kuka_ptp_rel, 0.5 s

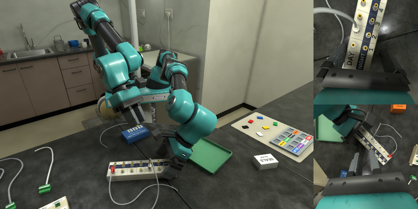R joints -17 44 82 -15 25 -25, 790 -68 165, 49 33 -81, 71 -69 15, 23. L joints -11 81 18 16 79 -83, 851 6 25, -2 -59 -81, -100 4 0, 94. Camera 1305 -87 492, -87 15 -47, 18 98 -3

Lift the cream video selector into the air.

L: GRIP(43.7)
